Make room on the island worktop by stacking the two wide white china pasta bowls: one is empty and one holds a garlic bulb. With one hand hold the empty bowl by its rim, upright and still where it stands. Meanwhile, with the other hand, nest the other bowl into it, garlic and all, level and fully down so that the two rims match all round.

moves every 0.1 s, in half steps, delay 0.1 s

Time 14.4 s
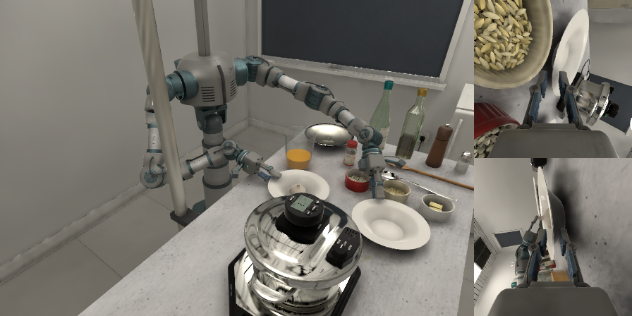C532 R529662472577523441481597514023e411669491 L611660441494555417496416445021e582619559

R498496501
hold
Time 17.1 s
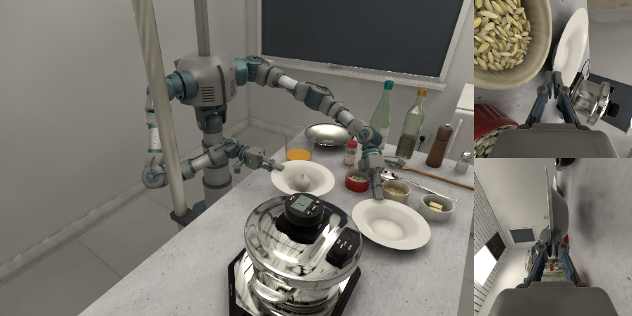C532 R532651470579509440493600506003e413668490 L611660441494555416496416446002e581619559

R539474463
R554468449
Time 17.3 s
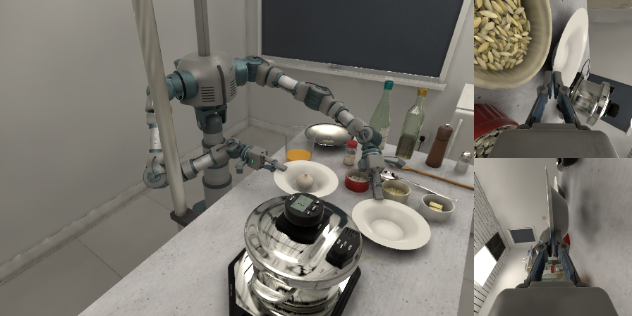C532 R535649467579509440493600506003e415667489 L611660441494555416496416446002e581619559

R565468438496500498500
R572476436
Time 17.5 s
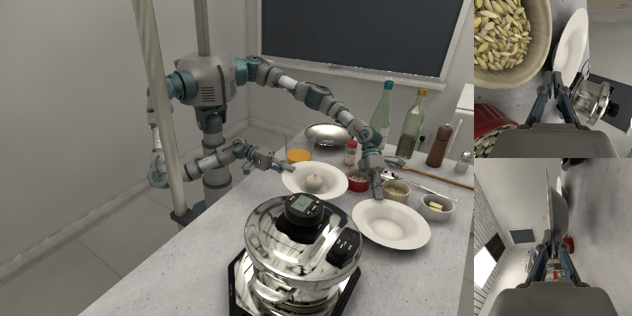C532 R542646460579509440493600505003e421665486 L611660441494555416496416446002e581619559

R574482437
R577486438
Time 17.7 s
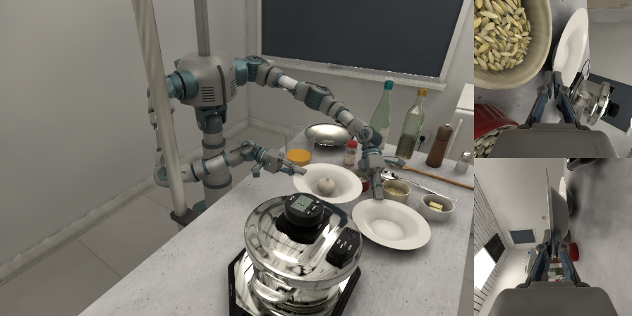C532 R550645453579508440493600505003e428662483 L611660441494555416496416446002e582619559

R579492441
R580496443
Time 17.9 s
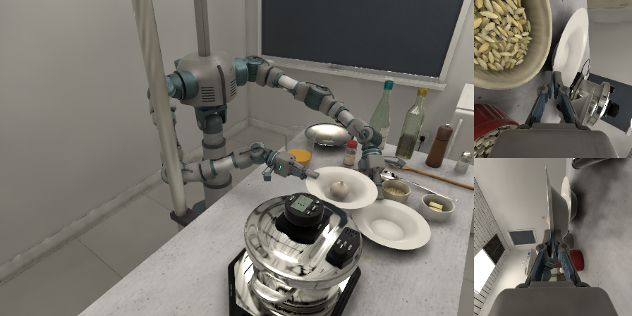C532 R559644446579508440494600505003e436659481 L611660441494555416496416446002e582619560

R581502445
R582506446
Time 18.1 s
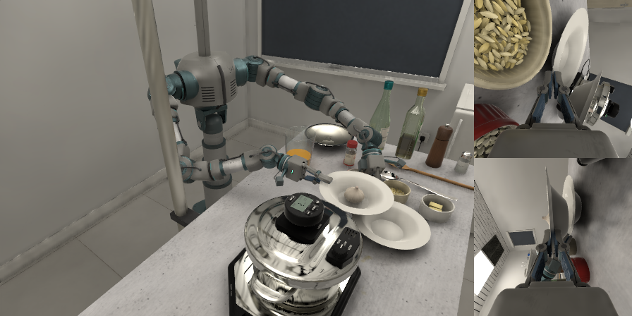C532 R568645439579508440494600505003e445655481 L611660441494555416496416446002e582619560

R576512455
R568518462
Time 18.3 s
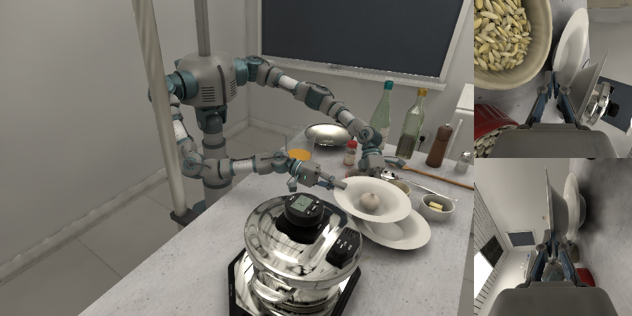C532 R578646433579508440494600505003e454651482 L611660441494555416496416446002e582619560

R555526472501500497500
R540530481503500498500
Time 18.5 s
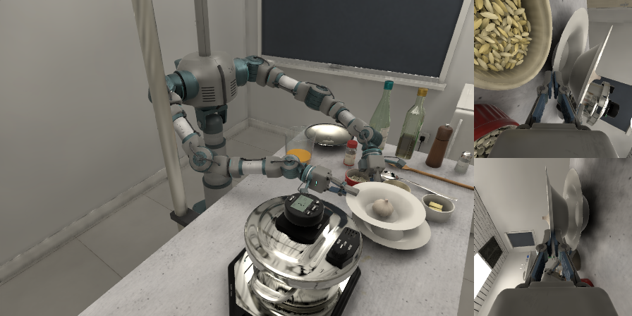C532 R585649429579507440494600505003e463647485 L611660441493554416496416446002e582619560

R520534490505500501500
R502528499508500502500
